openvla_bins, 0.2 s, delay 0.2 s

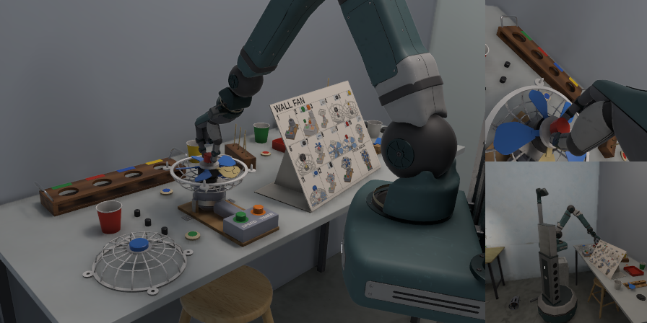R -83 -16 1199, -2 93 37, -66 -29 69, 10, tips 16 28 124, 15 64 125, 7 44 66. Base. Camera 580, 2 -93 -37

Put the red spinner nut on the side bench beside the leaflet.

129 120 125 128 128 128 0 128 128 128 128 128 128 128 128 128 128 128 128
